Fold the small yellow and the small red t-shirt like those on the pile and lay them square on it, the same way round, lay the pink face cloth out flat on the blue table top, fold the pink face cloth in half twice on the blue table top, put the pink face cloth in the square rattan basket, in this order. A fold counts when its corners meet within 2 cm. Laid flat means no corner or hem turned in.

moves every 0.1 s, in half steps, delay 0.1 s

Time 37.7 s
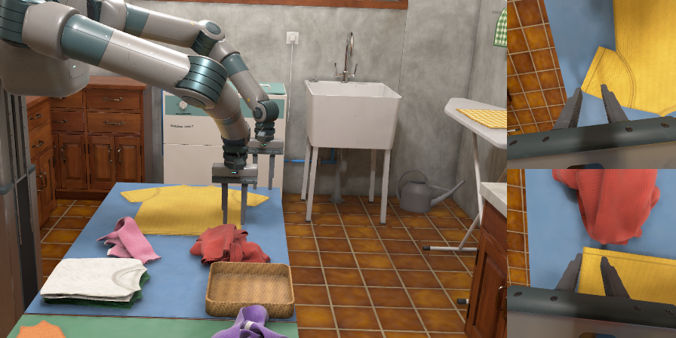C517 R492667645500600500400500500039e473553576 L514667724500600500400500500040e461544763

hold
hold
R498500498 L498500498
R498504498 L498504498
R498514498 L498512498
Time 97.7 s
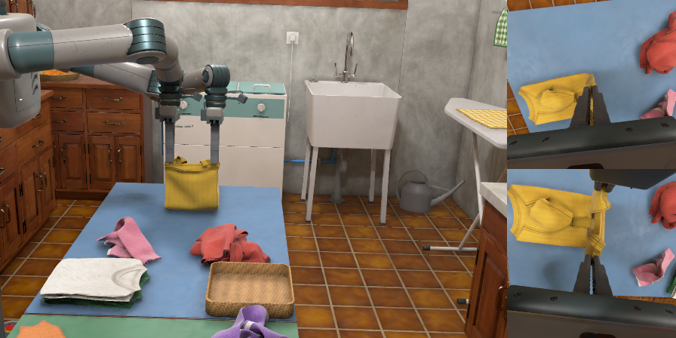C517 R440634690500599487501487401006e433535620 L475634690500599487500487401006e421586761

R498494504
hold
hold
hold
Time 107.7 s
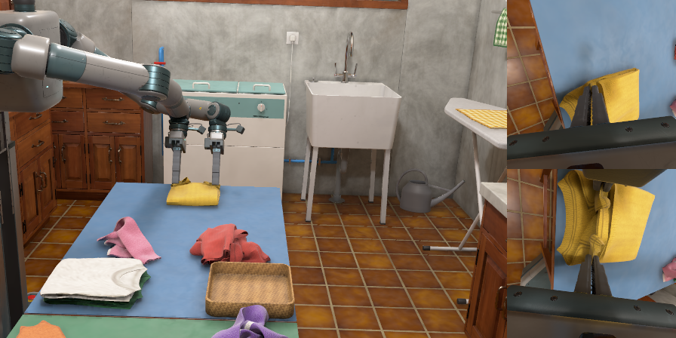C517 R438670738501587450500450413004e425573696 L473670739500586450500450414005e404610822

R498488482500500500521 L498488482500500500511
R498488480 L498488482
R498488480500500500512 L498488482500500500512
R498488480 L498488482
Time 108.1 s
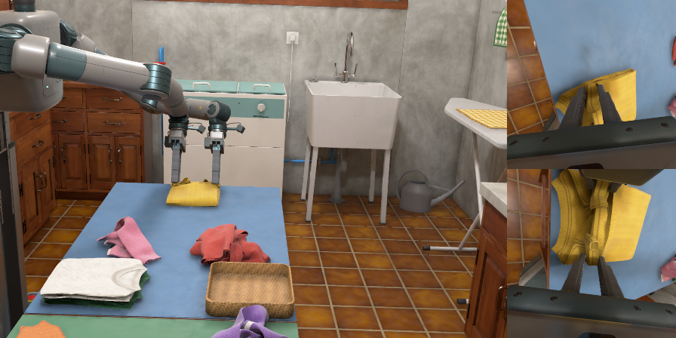C517 R438669736501587450500450413028e426572694 L473669736500586450500450414028e404610821

R498488482500500500512 L498488482500500500512
hold
R498494496 L498494496
R498496502 L498496502
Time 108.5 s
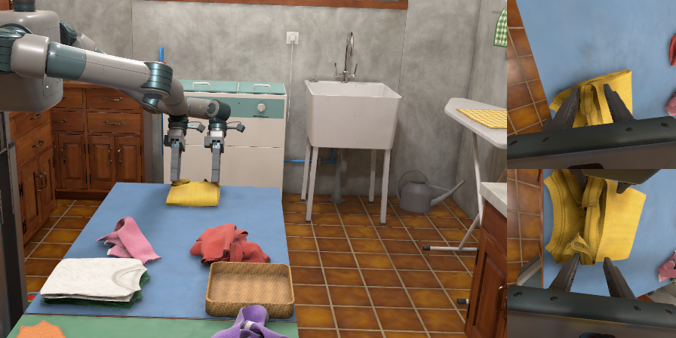C517 R438667733501587450500450413052e428571691 L473667734500586450500450414052e405609820

R498496504 L496496504
hold
hold
hold
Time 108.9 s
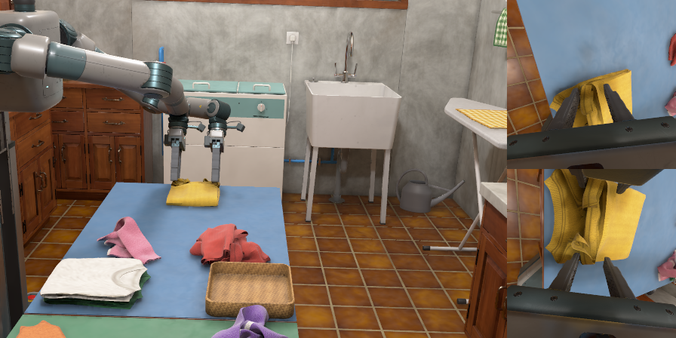C517 R438667734501587450500450413052e427570692 L473667734500586450500450414052e405609820

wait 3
L500496498
hold
hold
R498498498502500500500 L498498498502500500500
R500498498504500502500 L498498498506500499500
R500498500510500501500 L498498500510500499500
R500500500514500501500 L498498500514500501500
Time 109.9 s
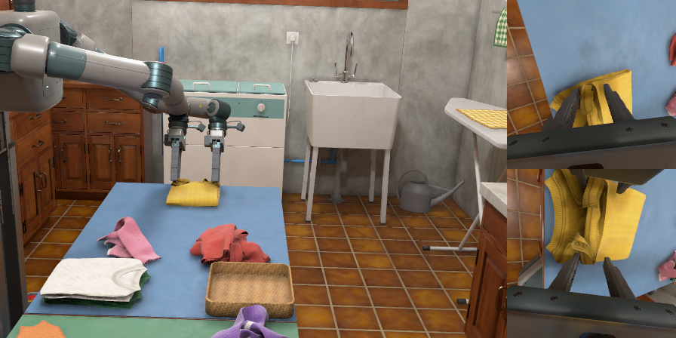C517 R438667734500587451500451413052e428570691 L473667734500587450500450413052e406609820

R498500502518500500500 L496500502518500500500
R498500502522500500500 L496500502522500500500
R498500502524500500500 L494502503524500500500
R500500504524500500500 L496500502524500500500
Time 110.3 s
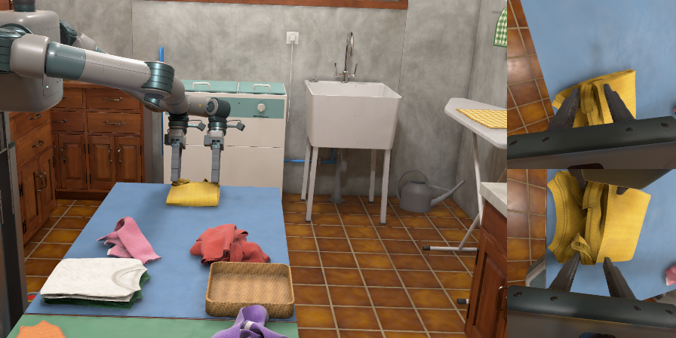C517 R438667734500591458500458409052e430569686 L473667735500591458500458409052e408607818

R501500506524500500500 L498500504524500500500
R501500506524500500500 L497500506524500500500
R498500504524500502500 L499498506526500499500
R498500504526500501500 L496498504526500501500
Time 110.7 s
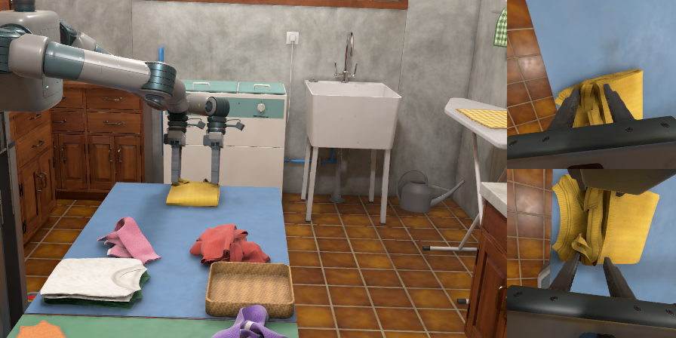C517 R438667735500595469500469405052e432569677 L473668736500595469500469405052e411605815

R498502504526500501500 L498500504526500501500
R498504504526500499500 L498504504526500499500
R500510502524500500500 L496510502524500500500
R498516500524500500500 L496516500524500500500
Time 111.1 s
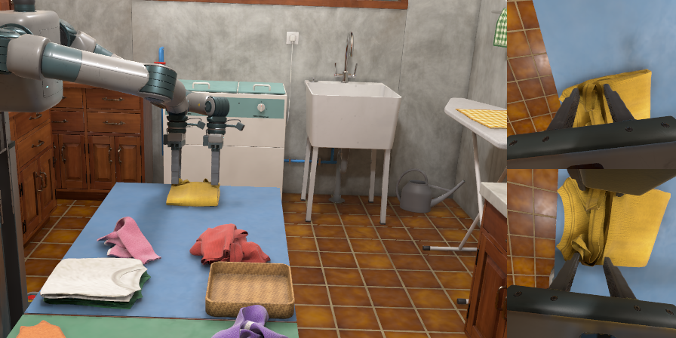C517 R439668736500599484501484401052e433569668 L473668737500599484500484401052e415602810

R498516500522500500500 L498516500522500500500
R498516498518500500500 L498514498520500500500
R498512498514500501500 L500510500
R498508500510500501500 L498506500510500499500
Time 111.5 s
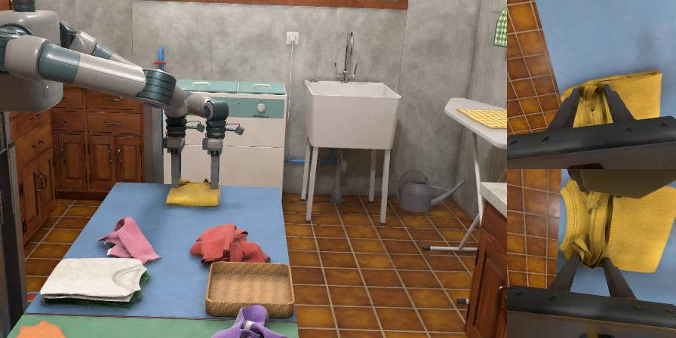C517 R439670736500600496501496400052e433572660 L473671737500600496500496400052e418601805

R498504502 L498502504
R499500506 L497500506
R498498516 L497500514
R498498524 L498500524
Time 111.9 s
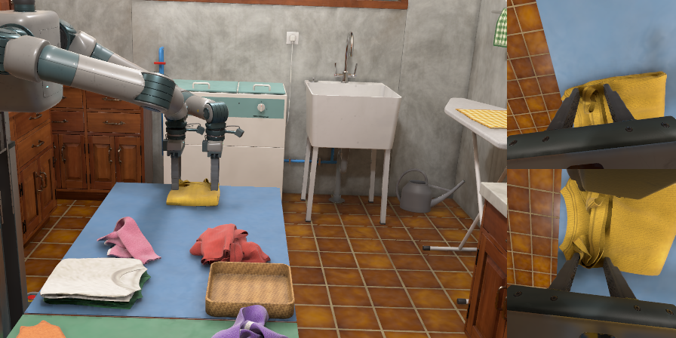C517 R439672737500600500501500400052e433573658 L473672737500600500500500400052e418601803

R497498532 L497500532
R498498536 L498498538
R498498536 L498498536
R497498532 L497498532
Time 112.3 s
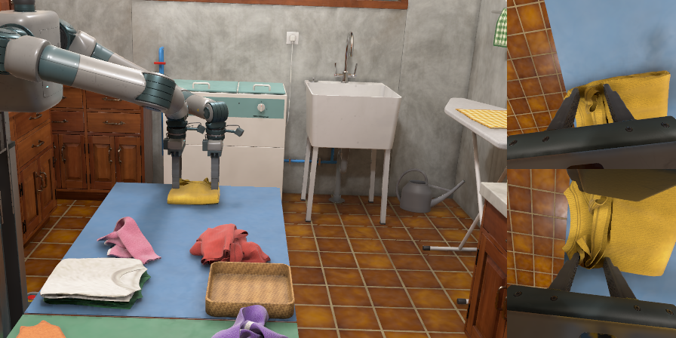C517 R439672741500600500501500400052e433574662 L473672742500600500500500400052e417601807

R498498522 L498498522
R498498516 L497498514
hold
L498498504
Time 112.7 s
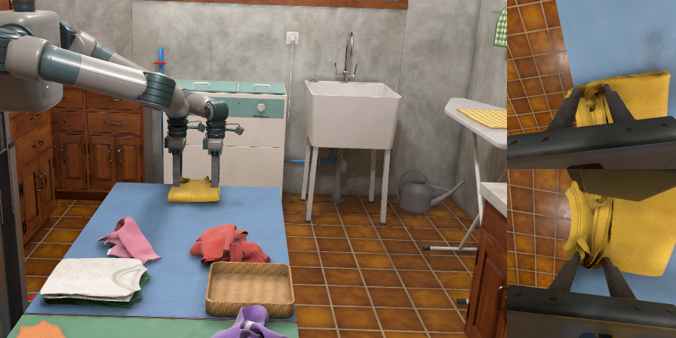C517 R439672746500600500501500400052e432574666 L473672746500600500500500400052e416600810

hold
hold
hold
hold
R498498500500500500505 L498496498
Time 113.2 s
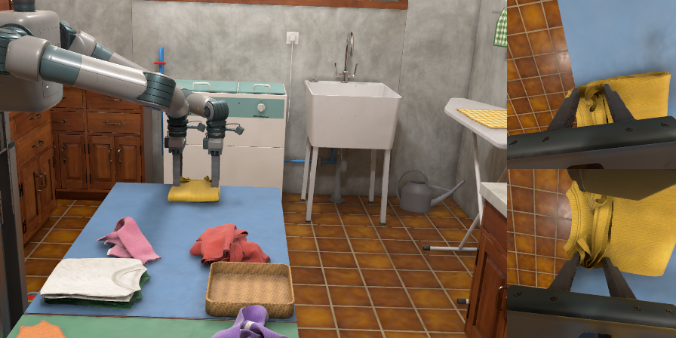C517 R439672746500600500501500400052e432575667 L473672747500600500500500400052e416600811

R498498502500500500518 L498494498
R499496508 L496490496
R499496514500500498510 L496488496
R498498516 L490488497
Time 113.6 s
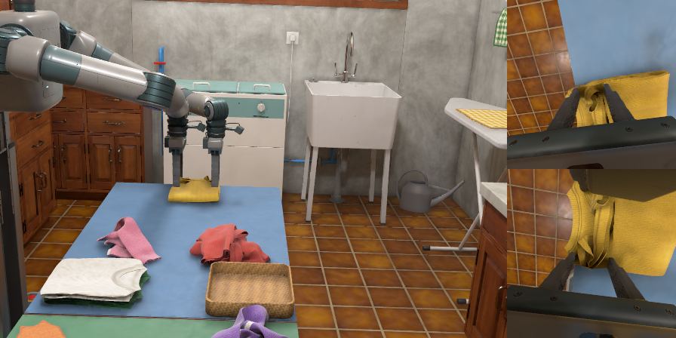C517 R439672747500600500501500400080e432575667 L472671747500600500500500400052e416600811

R498502516 L485490495
R497506510 L483492496
R498510504 L483496496
R498510500 L487498495
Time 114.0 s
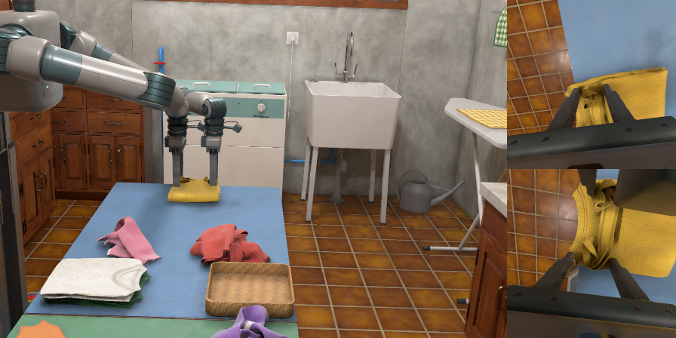C517 R439672750500600500501500400080e432575670 L471670746500600500500500400052e416600812

L490498497
R498504498 L492498499
L494498505
L497498510
